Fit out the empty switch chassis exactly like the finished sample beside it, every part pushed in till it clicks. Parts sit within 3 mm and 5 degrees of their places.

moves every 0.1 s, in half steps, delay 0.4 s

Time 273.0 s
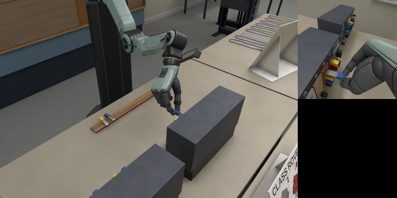C537 R525646427530591472430501429000t520542648i522569650m508554576r486552567e481625534

R497502505
R491502511
R486502515
R485498514
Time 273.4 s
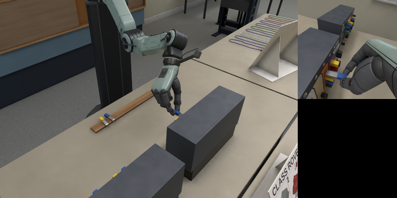C537 R525646427530591472429501429000t519542648i522569650m508554576r486552567e481625534

hold
hold
hold
hold
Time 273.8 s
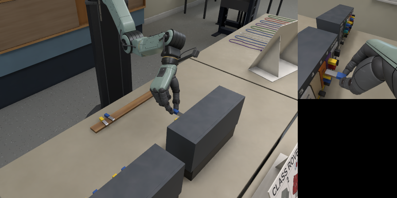C537 R524646429530591471430501429000t521542649i522568650m508554576r486552567e480627535

hold
R504498498
R509498494
R510498492
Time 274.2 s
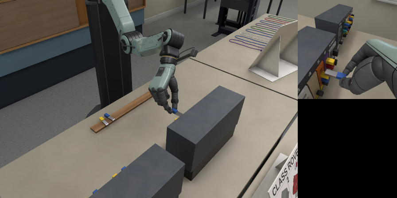C537 R523646429530591471430501429000t521542649i522568650m508554576r486552567e479628536

R507498492
R506500494498502499500
R506498494
R506498494
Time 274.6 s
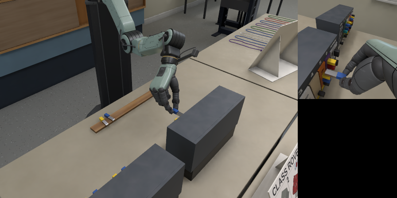C537 R524646428530591471430501429000t521542649i522568650m508554576r486552567e480627535

R506500494
hold
hold
R498500503
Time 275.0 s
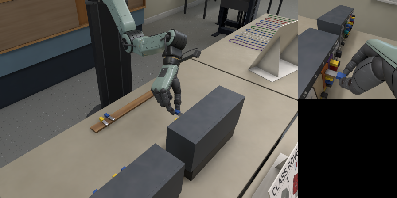C537 R525646427530591471429501430000t521542649i522568650m508554576r486552567e481626534

R491500511
R485502514
R485500514
R490500508
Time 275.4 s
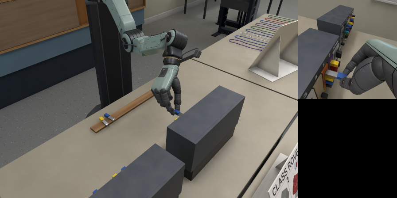C537 R525646427530591471429501430000t520542648i522569650m508554576r486552567e481625534

hold
hold
hold
hold
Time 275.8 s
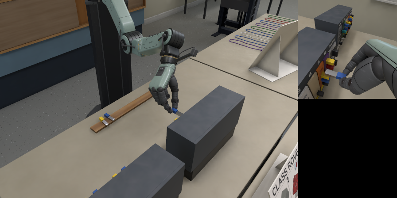C537 R523646430531591470429501429000t521542649i522568650m508554576r486552567e479628536

R505500496500498500500
R510502492
R511502490
R510500492499500502500
